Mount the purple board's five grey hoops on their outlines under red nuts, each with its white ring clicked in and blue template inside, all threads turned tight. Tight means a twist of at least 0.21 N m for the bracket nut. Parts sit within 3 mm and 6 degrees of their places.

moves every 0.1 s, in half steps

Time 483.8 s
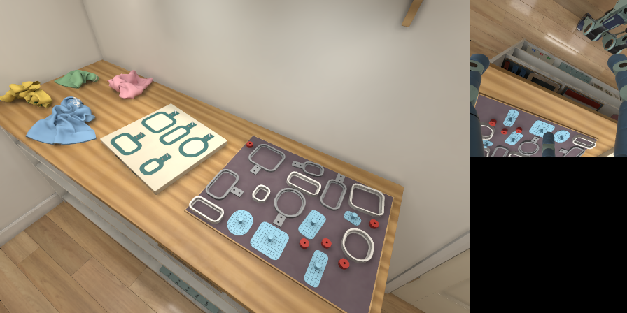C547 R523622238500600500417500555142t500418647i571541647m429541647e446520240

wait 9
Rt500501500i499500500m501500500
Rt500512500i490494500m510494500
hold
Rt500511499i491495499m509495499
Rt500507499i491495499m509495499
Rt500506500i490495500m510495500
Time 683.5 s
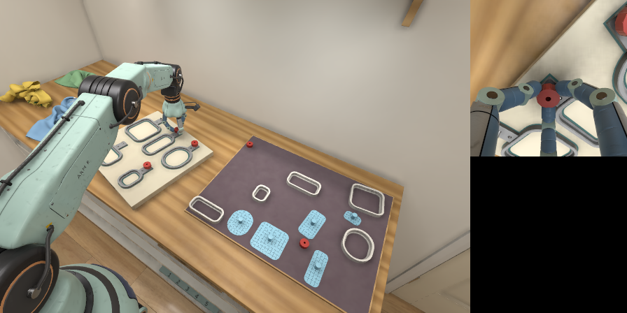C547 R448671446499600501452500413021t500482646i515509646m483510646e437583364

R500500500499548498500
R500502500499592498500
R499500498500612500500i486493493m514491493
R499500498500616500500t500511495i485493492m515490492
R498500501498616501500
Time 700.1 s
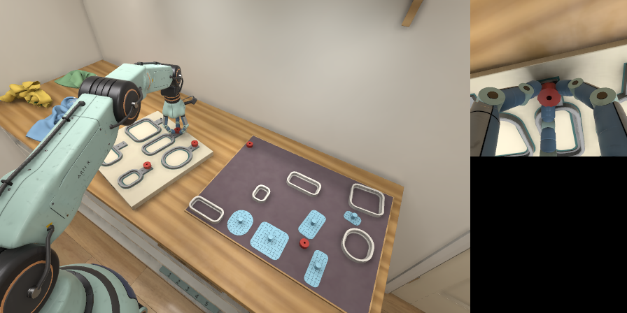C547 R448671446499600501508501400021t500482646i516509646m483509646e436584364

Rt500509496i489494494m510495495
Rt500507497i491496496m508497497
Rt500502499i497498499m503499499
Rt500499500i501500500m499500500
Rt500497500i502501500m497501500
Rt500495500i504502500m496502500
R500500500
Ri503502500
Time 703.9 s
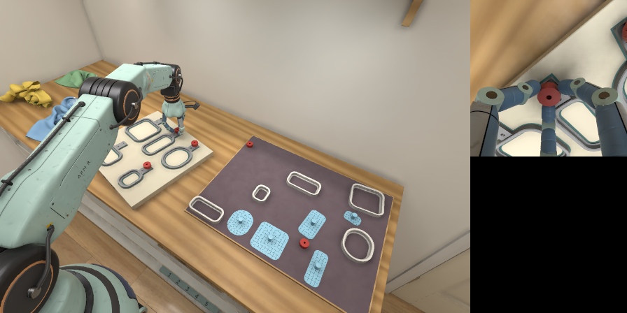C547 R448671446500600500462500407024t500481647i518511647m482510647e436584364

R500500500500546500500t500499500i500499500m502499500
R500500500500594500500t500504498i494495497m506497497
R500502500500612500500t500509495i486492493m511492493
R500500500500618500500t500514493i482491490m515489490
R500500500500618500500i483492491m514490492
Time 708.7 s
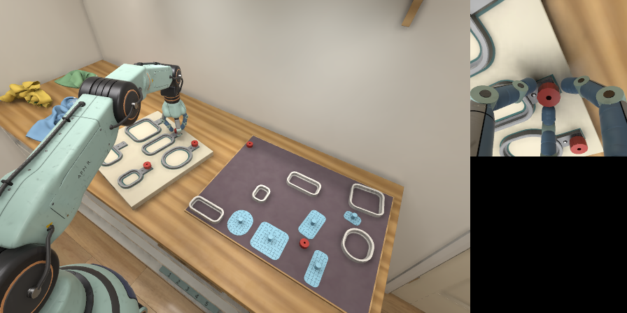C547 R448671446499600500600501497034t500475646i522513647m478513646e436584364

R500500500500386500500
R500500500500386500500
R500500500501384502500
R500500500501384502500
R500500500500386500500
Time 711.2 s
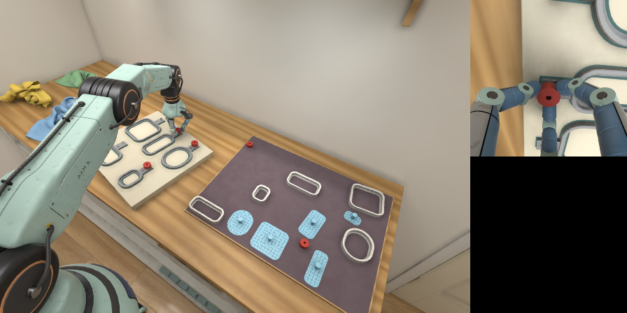C547 R448672446499600500404500471021t500481646i516509646m484510646e436584364

R500498500500612500500
R500498500500612500500
R500500500498612501500
R500498500498614501500
R500498500500612500500
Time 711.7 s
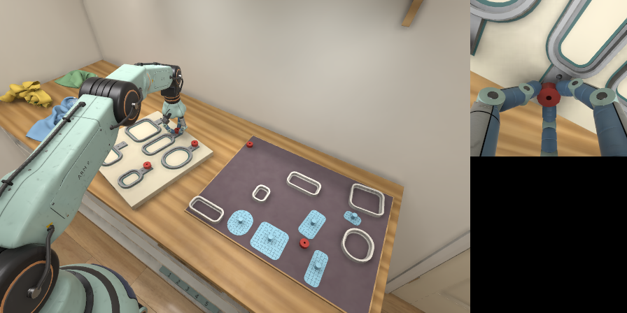C547 R448672446499600500429499570021t500482646i516509646m484510646e436584364

R500500500500612500500
R500500500500612500500
R500498500500614500500
R498500501498614501500m518486488
R498500501498612501500
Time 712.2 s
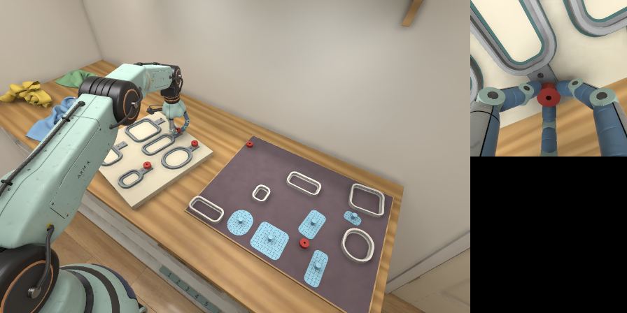C547 R448672446499600500528500596021t500482646i515509646m484510646e436584364

R500498500500604500500
R500500500500566500500
R500500500500522500500t500514493i482490490m516488490
Rt500513494i485492492m513489492
Rt500515493i482491490m515488490
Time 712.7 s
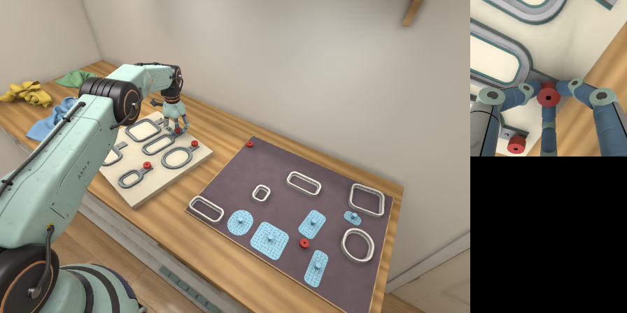C547 R448672446499600500571500571021t500482646i516509646m484510646e436584364

R500500500500502500500t500517491i479489488m518486488
R500500500500514500500
R500498500500526500500
R498498501500532500500
R498500501500532500500
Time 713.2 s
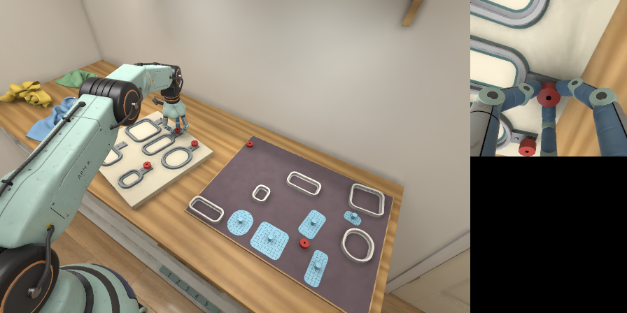C547 R448672446499600500583500556021t500482646i516509646m484510646e436584364

R500498500500532500500
R500498500500532500500
R498500501500532500500
R498498501500532500500
R501498502500532500500
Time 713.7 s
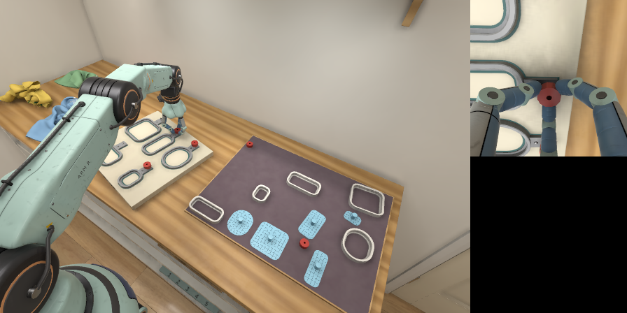C547 R448672446499600500596501529020t500482646i517508646m484510646e436584364

R501500502500532500500
R499498503500534500500i477491487m517485489
R499498503500534500500
R499500503500532500500
R499498503500530500500
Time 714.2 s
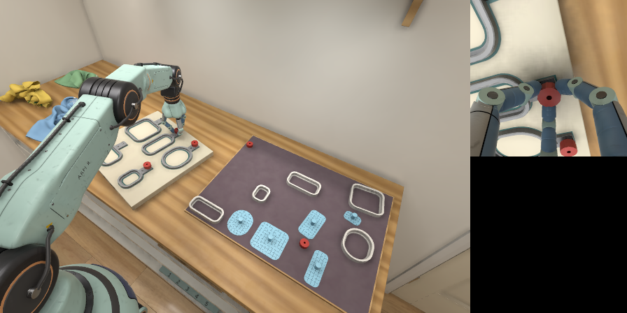C547 R448672446499600500600501499020t500482646i517508646m485509645e436584364

R501498502500524500500
R501500502500516500500
R501500502500514500500i476493487m515485489
R501498502500512500500
R501500502500512500500
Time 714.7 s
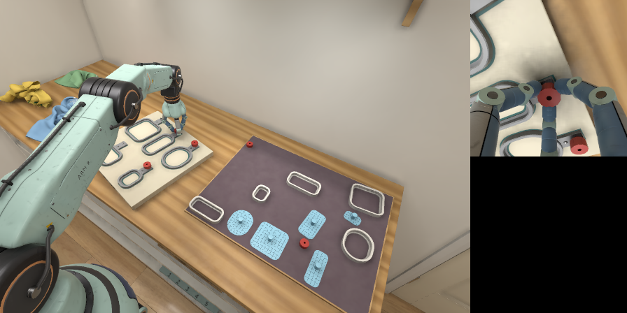C547 R448672446499600500599501485020t500482646i517507646m484510646e436584364

R501500502500514500500i476495487m516483488
R502498499500520500500
R502498499500528500500
R500498500500532500500i476497488m516481488
R499498498500532500500
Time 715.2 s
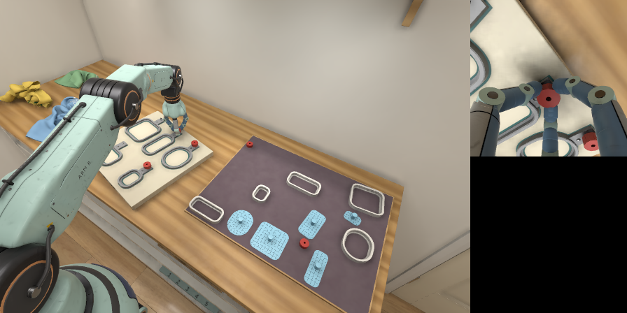C547 R448672446499600500593501463020t500483646i517504645m485512646e436585364

R499498498500524500500i475500489m515479488
R502498499500516500500i474502488m514478487
R502498499500512500500m513477487
R499498498500512500500
R499498498500512500500t501516492i474504488m513476487
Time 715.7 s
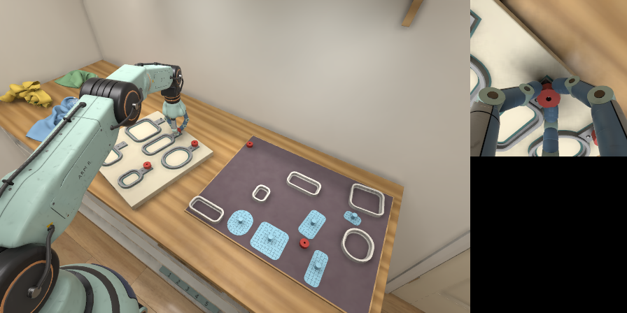C547 R448672446499600500587501451020t500483645i517504646m485512646e436585364

R499498498500512500500
R501498497500512500500t501516492i473505488m512475487
R500500500500498500500
hold
hold
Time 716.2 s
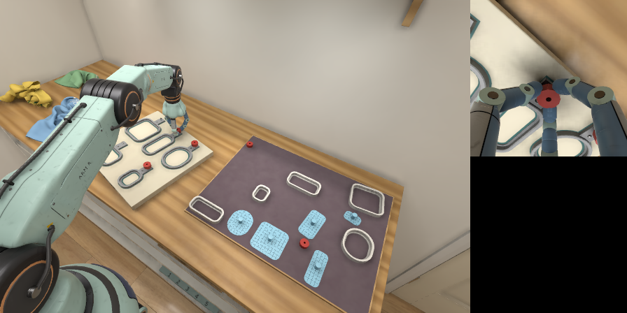C547 R448672446499600500586501450020t500483645i516505646m483511646e436585364

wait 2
Rt501512494i480500491m514484490
Rt500504499i493500498m504494498
Rt500499500i501501500m499500500
Rt500497500i502502500m497501500
Rt500495500i503504500m495502500
Rt500493500i505508500m493502500
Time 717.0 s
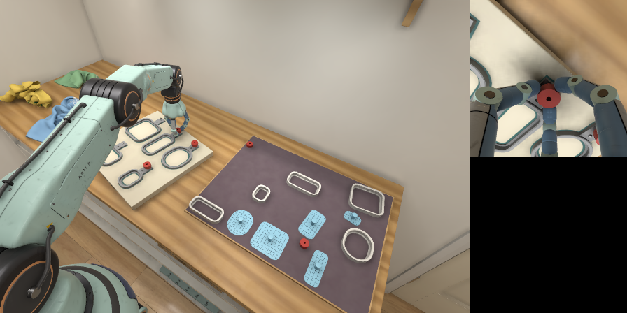C547 R448672446499600500586501449028t500479646i520507646m480513646e436585364

Ri506508500m495501500
Ri503505500m498500500
R500496500
R500482500
R502464499500498500500i500501500
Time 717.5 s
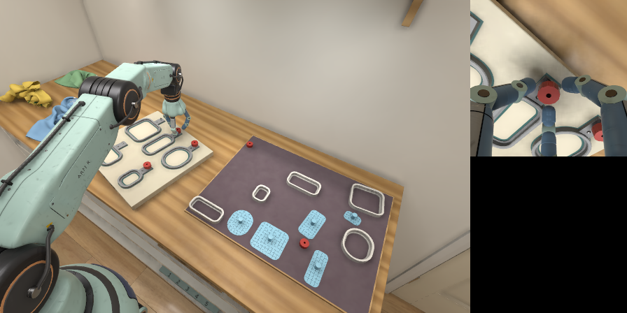C547 R448669446499600500586501449037t500474646i523513646m477514646e436584364

R506440498500490500500t500504499i494497498m505497498
R518424498502478499500t500499500i500501500m499500500
R539438493503454498500t500505498i492496497m507495497
R555464489504430495500t500498501i502501501m498501501
R565484490504418495500
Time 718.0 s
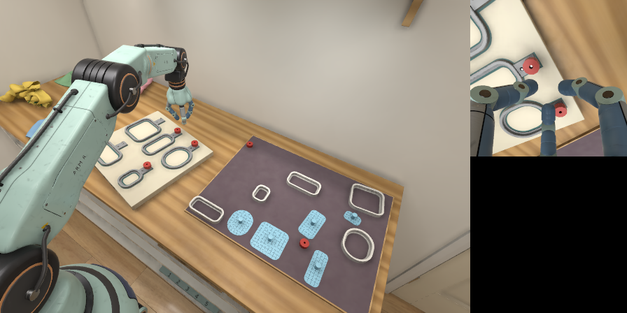C547 R458654444501600503599499489030t500476645i519511645m480511645e440572361

R565494490504416495500i504502502
R565500490503416493500
R564500488502418492500
R564502488502416492500
R566500487503416491500
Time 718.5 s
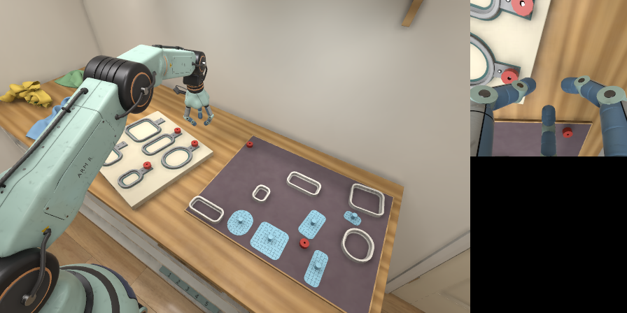C547 R476654441504600507577492563036t500474646i522513646m478513646e448569357

R566500487502418489500
R564498488500418490500
R564500488499418488500
R565500490500418486500
R564500491500416486500
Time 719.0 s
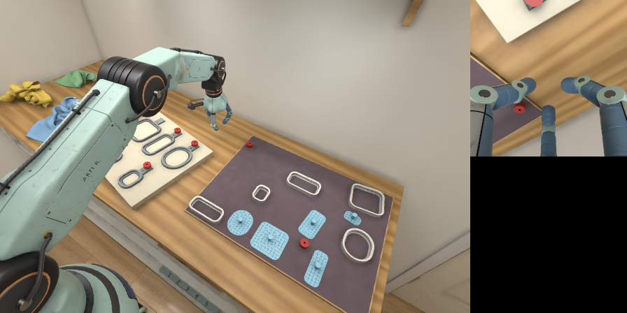C547 R494654438507599512508487599036t500474646i522513646m477513646e456568354

R564500488498416487500
R564500488497418485500
R567500488499418484500
R567502488498418482500
R564502488498418482500
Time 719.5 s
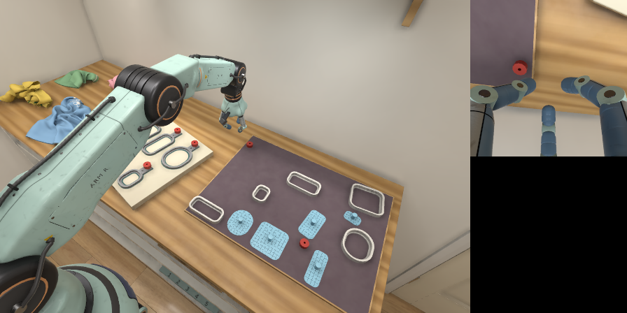C547 R512654435510598517435494575036t500474646i522513646m477513646e464571351

R564510488495418482500
R563522489495422482500
R549546491497436485500
R534562494499456488500
R518556498500476493500
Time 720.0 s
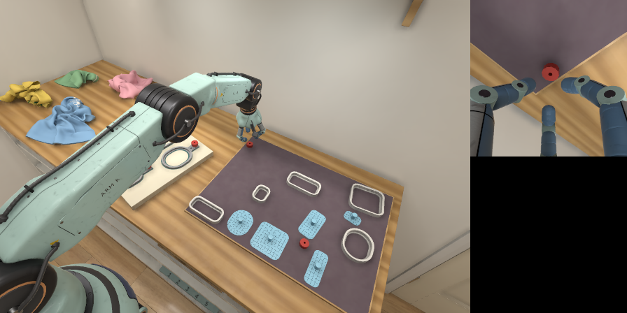C547 R525665432512597520404506527036t500474646i522513646m477513646e472580349

R508538497499490496500
R502518499
hold
hold
hold
R500510507
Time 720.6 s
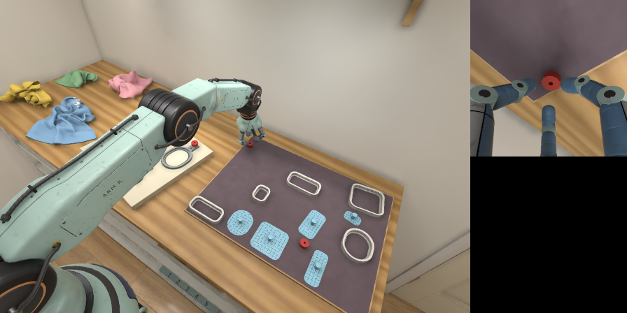C547 R526669432513597521403508525036t500474646i522513646m477513646e472583350

R501522512
R501532509
R501532502
R500526500
R500516500
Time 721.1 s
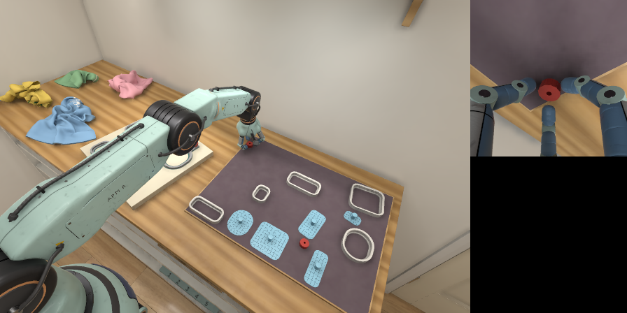C547 R526676434513597520403508525036t500474646i522513646m477513646e472592351

R500508500
hold
hold
Rt500505500i497498500m503498500
hold
R501502502500498500500t500505500
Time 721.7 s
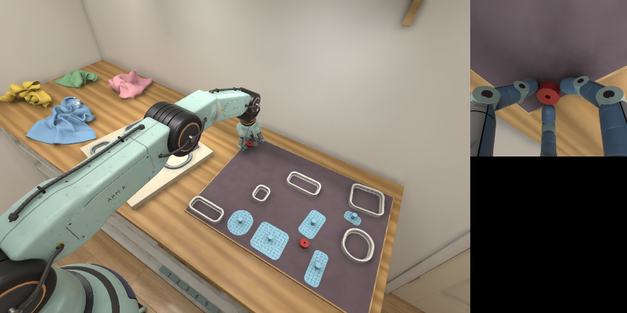C547 R526677434513597520403508525030t500478646i520512646m479512646e472592351

Rt500505500i497498500m503498500
R500500500t500505500i497498500m503498500
Rt500505500i497498501m503498501
Rt500499500i501501501m504498501
Rt500503498i497498498m503498498
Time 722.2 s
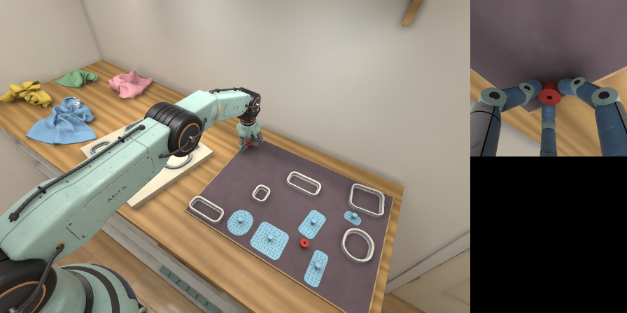C547 R526677434513597521403508524024t500481647i518511647m482510647e472592351

Rt500509496i490494495m509495495
Rt500514493i484491491m514492491
Rt500510496i488493494m510495495
hold
Rt500508497
